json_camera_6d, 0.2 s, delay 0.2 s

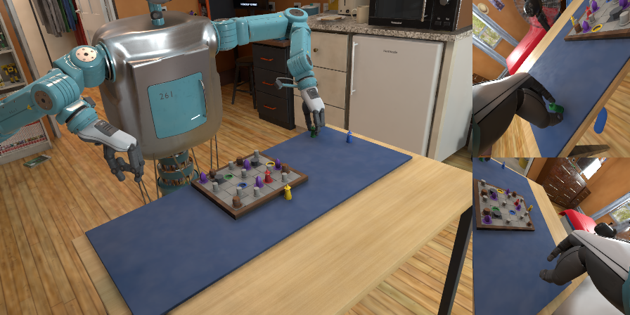R -237 41 806, 10 87 47, 95 5 -30, 12, tips 15 28 124, 15 67 126, 7 43 74. L 258 -93 1222, 11 87 48, -36 -41 84, 14, tips 15 -27 124, 15 -67 126, 6 -44 74. Base. Camera 1341, -11 -87 -48
{"right": {"position": [-0.237, 0.041, 0.806], "rotation": [0.281, -0.482, 0.830, 0.954, 0.046, -0.297], "gripper": 0.012, "thumb": [0.015, 0.028, 0.124], "index": [0.015, 0.067, 0.126], "middle": [0.007, 0.043, 0.074]}, "left": {"position": [0.258, -0.093, 1.222], "rotation": [-0.925, 0.263, -0.273, -0.363, -0.411, 0.836], "gripper": 0.014, "thumb": [0.015, -0.027, 0.124], "index": [0.015, -0.067, 0.126], "middle": [0.006, -0.044, 0.074]}, "base": [0.000, 0.000, 0.000]}

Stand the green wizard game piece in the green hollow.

{"right": {"position": [-0.237, 0.041, 0.806], "rotation": [0.281, -0.482, 0.830, 0.954, 0.046, -0.297], "gripper": 0.013, "thumb": [0.015, 0.028, 0.124], "index": [0.015, 0.067, 0.125], "middle": [0.007, 0.043, 0.074]}, "left": {"position": [0.258, -0.093, 1.223], "rotation": [-0.926, 0.263, -0.273, -0.363, -0.411, 0.836], "gripper": 0.006, "thumb": [0.015, -0.032, 0.124], "index": [0.015, -0.061, 0.126], "middle": [0.006, -0.044, 0.073]}, "base": [0.000, 0.000, 0.000]}
